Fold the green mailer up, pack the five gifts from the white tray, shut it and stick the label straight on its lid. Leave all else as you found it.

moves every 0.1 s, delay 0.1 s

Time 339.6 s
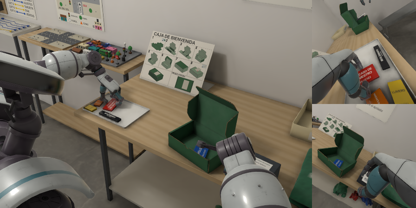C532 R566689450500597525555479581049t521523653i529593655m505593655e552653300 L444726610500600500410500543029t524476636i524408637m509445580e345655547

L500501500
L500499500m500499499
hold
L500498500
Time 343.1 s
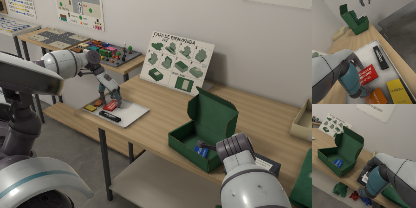C532 R566689450500597525555479581049t521523653i529593655m505593655e552653300 L443724609500600500410500544045t522487651i521397652m509445592e344655547

L499513500i501505492
L501512499t502494492i502504492
Lt503494490i502504492
Lt503494490i502504492
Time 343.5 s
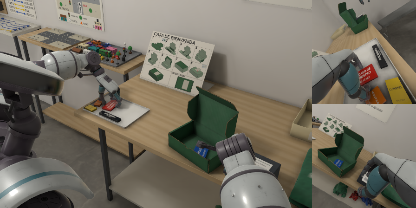C532 R566689450500597525555479581049t521523653i529593655m505593655e552654300 L442726610499600501410499544036t522482642i523405641m509445592e344655547

Lt502495493i501504495
Lt500499502i500502501
Lt499496504i500506502m500500497
Lt499495503i500507501m500501496
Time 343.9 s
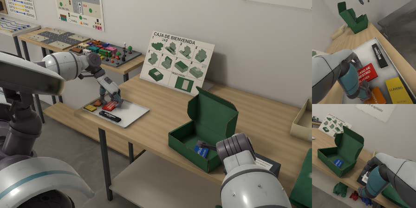C532 R566689450500597525555479581049t521523653i529593655m505593655e552653300 L443727609500600500410500544032t524478637i524407638m509445592e344655547

Lt500494500
L499498501t500495498i501505497m500500496
L499493501t500497499i500503498m500500496
L500484500
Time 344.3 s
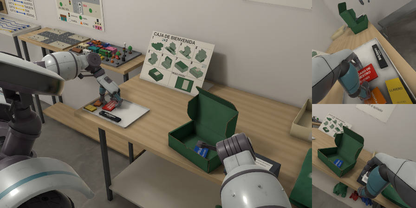C532 R566689450500597525555479581049t521523653i529593655m505593655e552654300 L442726609500600500410500544029t523476637i524409637m509446586e344655547

L500478500t500498499i500502499m500500499
L500482500t500497499i500503499
hold
L500500500t501496498i501504498m500499499
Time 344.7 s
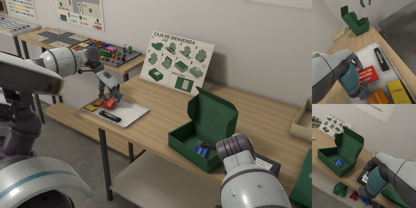C532 R566689450500597525555479581049t521523653i529593655m505593655e552653300 L442719609500600500410500544029t523476637i524409637m509446585e343653547

Lt501495498i501505498
L500497500t501494498m500500498
L501481499t500493498i501506498m500500498
L503466497m500500498
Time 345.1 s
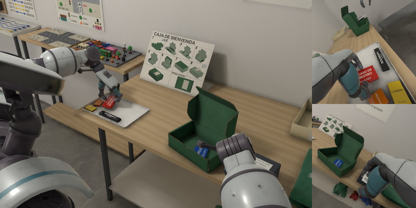C532 R566689450500597525555479581049t521523653i529593655m505593655e552654300 L442719609500600500410500544029t524477637i525409636m509445584e343653547

L509465490500499500500t500492498i501507498m500500498e496488500
L517475481t500491497i501508497m500500498e498490501
L525485474e499495500
L529492470t500490497i501509497m500499498e500497500
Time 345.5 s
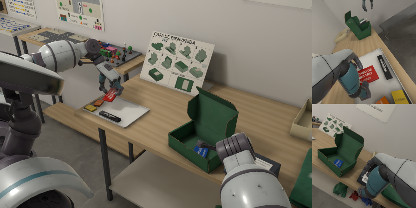C532 R566689450500597525555479581049t521523653i529593655m505593655e552654300 L447706604500600500410500543030t524477637i525409636m509445581e342649547

L531495468500499500500
L532495466
L533496465499499499500
L533496465499499499500
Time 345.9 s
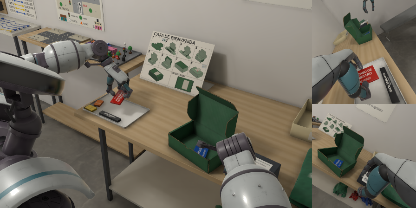C532 R566689450500597525555479581049t521523653i529593655m505593655e552654300 L462704588500600500409499542030t524477636i524409636m509444580e343649548

L532497466
L532496465500499500500e510499503
L532496465e513499504
L532495465500499499500e514500504
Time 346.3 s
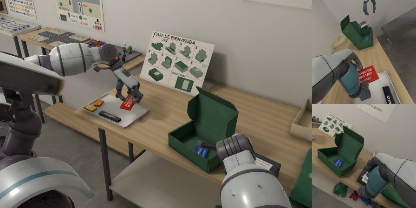C532 R566689450500597525555479581049t521523653i529593655m505593655e552653300 L475702573499600500409499541030t524477636i524409636m509444580e348649549

L532497466e515501504
L533497466
L533496466500499499500
L533495465
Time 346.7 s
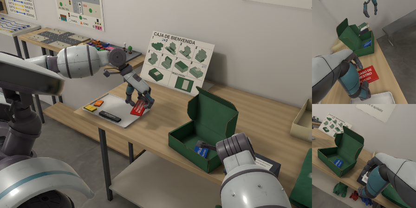C532 R566689450500597525555479581049t521523653i529593655m505593655e552654300 L487701560500600500408500540030t524477636i524409636m509444580e356650551

L532496465500499500500
L532496466500499500500e524500504
L533496466e527498504
L534497468500499499500e528500503
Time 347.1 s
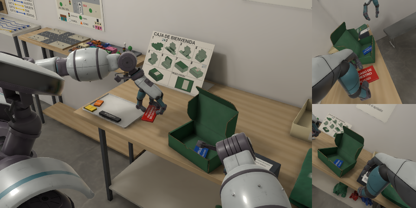C532 R566689450500597525555479581049t521523653i529593655m505593655e552653300 L502699544499600501408499538030t524477636i524409636m509444580e367650552

L536498469e532501503
L537498472
L539499475
L541499477
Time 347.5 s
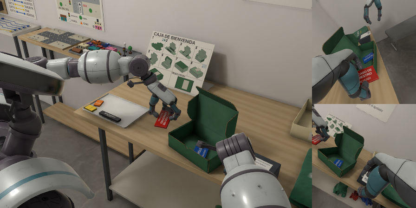C532 R566689450500597525555479581049t521523653i529593655m505593655e552654300 L515699532500600500407500538030t524477636i524409636m509444580e382651552

L542500478e541499498
L542501478
L542500478
L541502478
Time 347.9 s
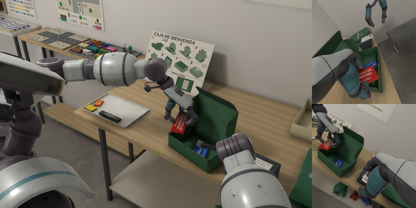C532 R566689450500597525555479581049t521523653i529593655m505593655e552654300 L532698523500600500407500538030t524477636i524409636m509444580e400652550

L540502479
L537505481e536500491
L527516486
L516527492
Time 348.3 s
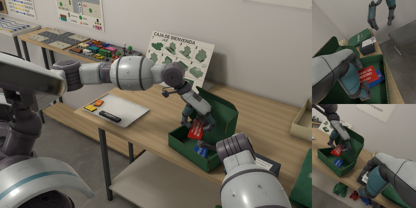C532 R566689450500597525555479581049t521523653i529593655m505593655e552653300 L549701513499600500407499538030t524477636i524409636m509444580e416653546

L506537497
L501540500
L499537501e498515498
L499531500
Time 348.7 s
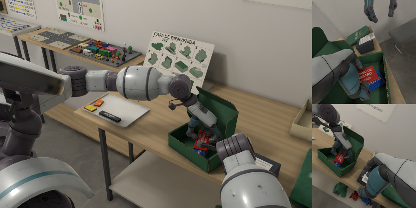C532 R566689450500597525555479581049t521523653i529593655m505593655e552654300 L551717513500600500407500538030t524477636i524409636m509444580e417660545

L500523500
L499520499
L500511500
hold
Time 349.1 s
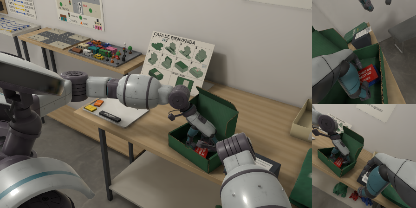C532 R566689450500597525555479581049t521523653i529593655m505593655e552654300 L551725512500600500407500538030t523477636i524408636m509444580e417664544

hold
hold
L499500500t500495499i501505498m500500499
L499497500t500499500i500501500m500501500
L500494501t500501501i500499501m500500501
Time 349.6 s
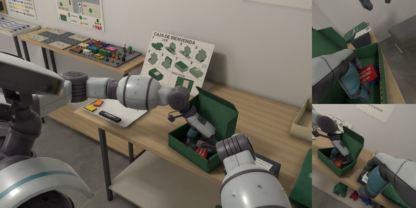C532 R566689450500597525555479581049t521523653i529593655m505593655e552654300 L551724512500600500407500538030t523477636i524408636m509445579e417664544

L500488501t499501502i500499502m500500501
L500472500t498502503i499498503e500485503
L500454500t497505508i498495508m500501505e499475505
L498445501t498507510i497493511m500500507
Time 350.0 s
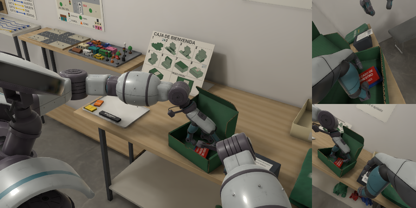C532 R566689450500597525555479581049t521523653i529593655m505593655e552653300 L551710513501600501407500538036t521481642i523404643m509445583e417658545

L492451503t497505508i498494509m500500507
L479468511t498503504m500500507
L464484519t499500501i500499501m500501506e465492510
L454495525t501500500e453495511
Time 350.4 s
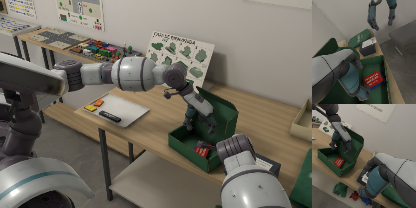C532 R567689450500597525555479581049t521523653i529593655m505593655e552654300 L540698518501600501407500538042t519484648i521399649m509446592e408652548

L450498526t502499499e451498509
L449500526t502501500e448499507
L450501526499500501500e450500504
L451501527e451499502
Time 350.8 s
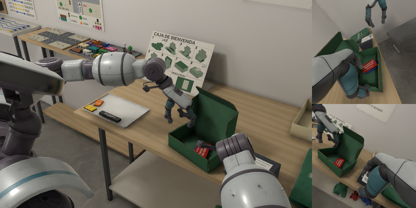C532 R566689450500597525555479581049t521523653i529593655m505593655e552653300 L522698528501600501407501538042t521485648i522399649m509446592e387651552

L451502529t500500499i500501499e452498500
L452504532e453499498
L455506534500499501500t500499498i500501498e458497497
L457507536t500497500i500503500m500500499
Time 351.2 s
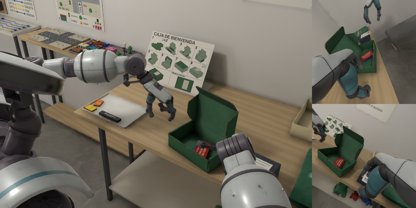C532 R566689450500597525555479581049t521523653i529593655m505593655e552654300 L503699541501600500407500537041t522484647i522400648m509446592e367650552

L458507537500499501500t501499497i501501497m500500501
L459508538499499501500t500498500i500502500m499500500
L459509538t500500498i500499498m500500501
L459508538500499500500t500499500i500501500e471495493
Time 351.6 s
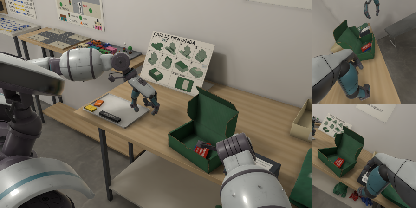C532 R566689450500597525555479581049t521523653i529593655m505593655e552654300 L486702557500600500407500536038t522482646i522402647m508446593e352651550

L459508538t500496499i500504499m500500498e470493492
L459507538500499501500t501499497i500500498m500499500
L459508538500499501500t500498500i500502500m500500499
L459508538500498501500t500502498i500498498m500500501
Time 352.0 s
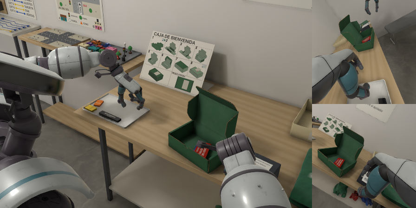C532 R566689450500597525555479581049t521523653i529593655m505593655e552654300 L467706576500600500406500535035t522480644i522404646m509445592e341649547

L459509538t500501500i500499500
L458508538t500496499i500504499m500500499
L459507537500499500500t501499495i501501495m500500501e485495494
L459507537t500499500i500501500m499500500e489495496
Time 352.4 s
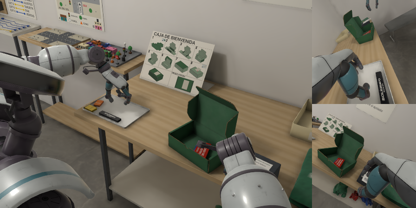C532 R566689450500597525555479581049t521523653i529593655m505593655e552654300 L452709590501600500406501533032t522478642i523406644m509446592e334648544

L459508538501499501500t500496499i500503499m500500497e491497496
L458509538501499501500t501499496i501501496m500500501
L459508538500499501500t501498498i501502498m501500500
L459508538500498501500t501503498i500496499m500500502
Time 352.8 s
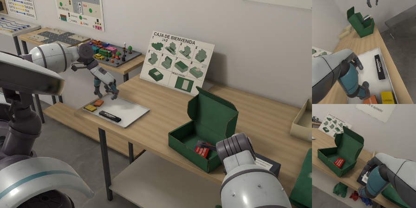C532 R566689450500597525555479581049t521523653i529593655m505593655e552653300 L435712606500600500405500532030t523477638i524407640m508446592e331648543

L462507535t500501499i499498500
L476505522t500496499i500504498m500500498
L492502508t500500498i500500498m500500501
Lt500499500i500501500m500500501
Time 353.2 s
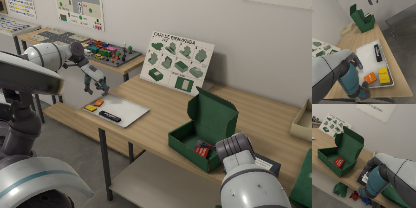C532 R566689450500597525555479581049t521523653i529593655m505593655e552653300 L424714617500600500405500531029t523476637i524407639m509446592e331649543

L501499499t500497498i500503499m500500498
Lt500501500i500499500m500500501
Lt500498500i500502499m500500499
Lt501497499i501504498m500500496
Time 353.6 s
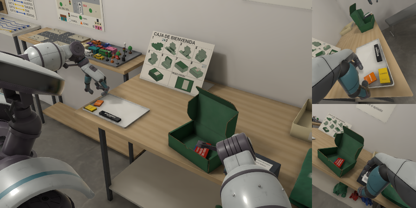C532 R566689450500597525555479581049t521523653i529593655m505593655e552653300 L424714616500600500405500531029t523476637i524408639m508446592e331648543

Li501505498m500501496
Lt501503498i500497498m500500502
L500499500
hold
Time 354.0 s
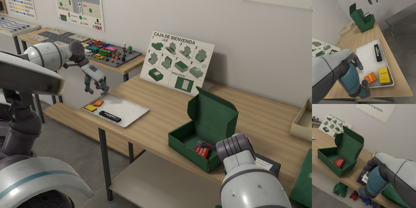C532 R566689450500597525555479581049t521523653i529593655m505593655e552653300 L424714616500600500405500531028t524475635i524408636m508446592e331648543

hold
L503514497500499500500
L505526494
L504528494500499500500e500503500
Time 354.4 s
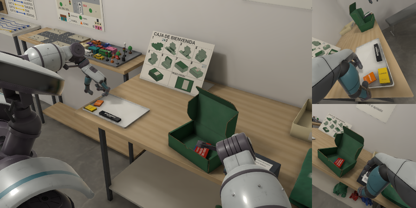C532 R566689450500597525555479581049t521523653i529593655m505593655e552653300 L425720615499600500405499530031t524477635i524406636m508446593e331650543

L502520497
L501514498
L500512499
L500508500
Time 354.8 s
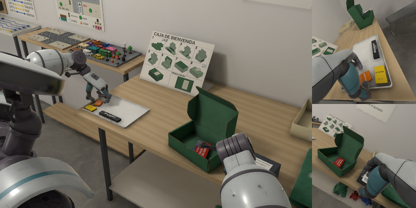C532 R566689450500597525555479581049t521523653i529593655m505593655e552654300 L426726614500600500404500529031t524477635i524406636m508446593e331651543

L500503500
hold
Lt499500500
hold
L502502500
L503503499
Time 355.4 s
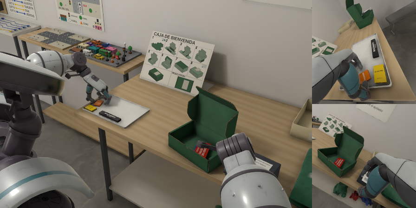C532 R566689450500597525555479581049t521523653i529593655m505593655e552654300 L426727614500600500404500529031t524477635i524406636m508446593e332651543

L505504499
L504504499
L503504499
Lt501500501
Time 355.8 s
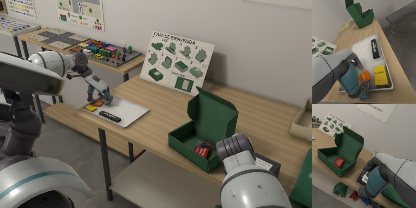C532 R566689450500597525555479581049t521523653i529593655m505593655e552654300 L428728614499600501404499529031t523477634i524406636m508446593e332651543

hold
hold
L499503501499500498500t501497499i501504499
L498503501499500497500t500498500i500502500
Lt500496499i500504499m500500497
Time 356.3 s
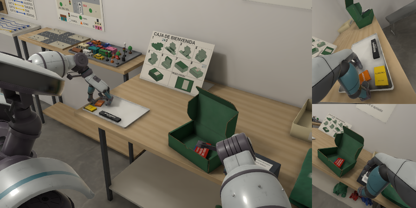C532 R566689450500597525555479581049t521523653i529593655m505593655e552654300 L428727614501600500404501529028t524475634i525409636m508446593e332652543

Lt501494498i501506498m500501496
Lt500493497i501507497
Lt500493498i501507498m500500496
Lt500495499m500500496
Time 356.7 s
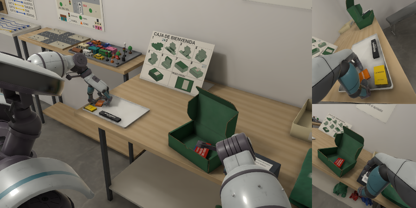C532 R566689450500597525555479581049t521523653i529593655m505593655e552654300 L427728614501600500404501529019t524470632i526415633m508446589e332652543

Lt500496500i500503500m500500496
Lt500495500i500504500m500500496
Li501505499m500500496
Lt501494499i501506499m500500496
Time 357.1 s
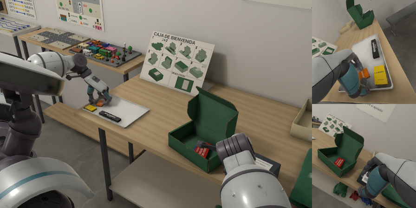C532 R566689450500597525555479581049t521523653i529593655m505593655e552654300 L427728614502600500404502529016t524467632i526416634m509446584e332652543

Lm500500497
Lm500499497
hold
Lm500498498
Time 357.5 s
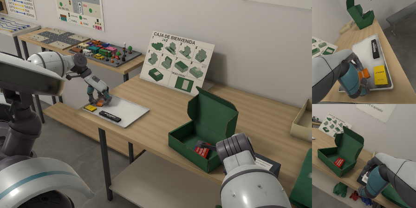C532 R566689450500597525555479581049t521523653i529593655m505593655e552654300 L427728614502600500404502529017t524467633i526416634m509445579e332652543

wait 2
L499499500
L499494500
L500484501t501493498i501507498
L500477500
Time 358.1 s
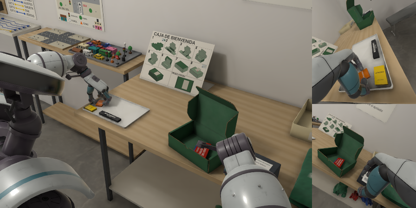C532 R566689450500597525555479581049t521523653i529593655m505593655e552654300 L427726614502600500404502529017t525467633i526417635m509444578e331651543

L500482499
hold
hold
hold
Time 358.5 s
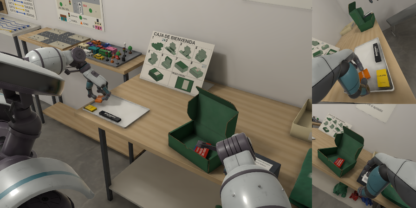C532 R566689450500597525555479581049t521523653i529593655m505593655e552654300 L427720614502600500404502529017t525467633i526417635m509444578e331650543

L500500501
L501496500
L503479498
L506463494
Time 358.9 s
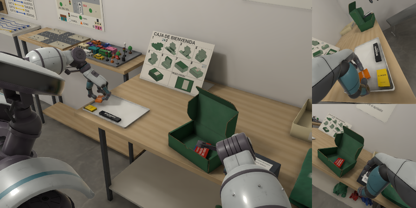C532 R566689450500597525555479581049t521523653i529593655m505593655e552654300 L427719614502600500404502529017t525467633i526417635m509444578e330649543

L516463485
L527475475500501500500e500492501
L536488467e502496501
L540493464500501500500e504498502
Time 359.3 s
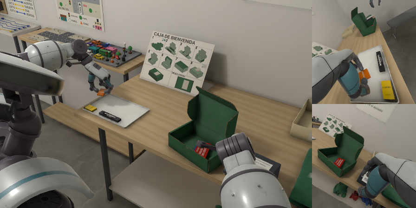C532 R566689450500597525555479581049t521523653i529593655m505593655e552653300 L437706604502600500405501530017t525467633i526417635m509444578e330646543

L541497462499501500500e508500504
L542496461499502500500
L543496461
L543497461500502499500
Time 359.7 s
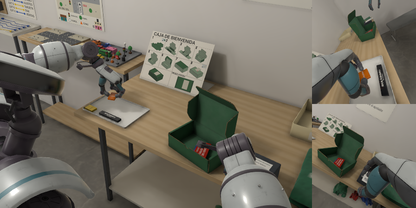C532 R566689450500597525555479581049t521523653i529593655m505593655e552654300 L452704589501600500405501532017t525467633i526417635m509444578e334647545

L542497461
L543496461500501500500e519503507
L542496461500501500500e522500508
L543496461500502500500
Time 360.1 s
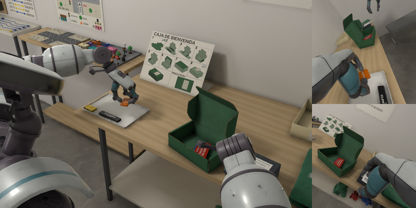C532 R566689450500597525555479581049t521523653i529593655m505593655e552654300 L472703571500600500406500533017t525467633i526417635m509444578e343648547

L543497460
L542496461
L542496462500501499500e530504507
L542496461500502499500e534502507
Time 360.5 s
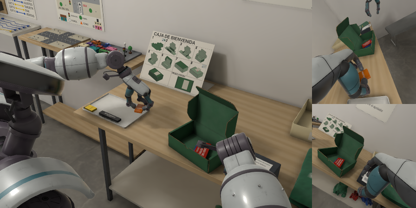C532 R566689450500597525555479581049t521523653i529593655m505593655e552653300 L487702556500600500406500535017t525467633i526417635m509444578e355650550

L543497461500502500500e538501507
L543497461e541501506
L544498463500501500500
L545498465
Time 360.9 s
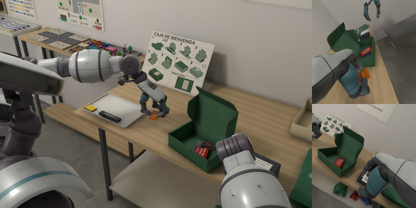C532 R566689450500597525555479581049t521523653i529593655m505593655e552654300 L505700539499600500407499537017t525467633i526417635m509444578e372651552

L545500466
L547500467e547501499
L548500467e549500497
L548500468e549500495
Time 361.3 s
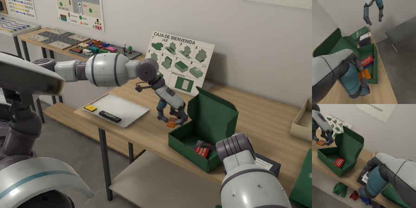C532 R566689450500597525555479581049t521523653i529593655m505593655e552653300 L524700525499600500407499537017t525467633i526417635m509444578e393652551

L547501468e549501493
L545502469e547501491
L537510475
L526519483
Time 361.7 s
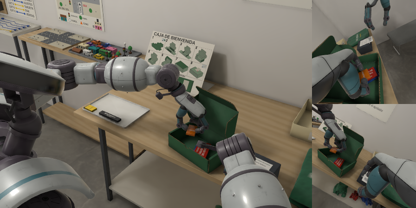C532 R566689450500597525555479581049t521523653i529593655m505593655e552654300 L545702510499600500407499537017t525467633i526417635m509444578e412653547

L512531492
L503538497
L499537501e498515498
L499531501
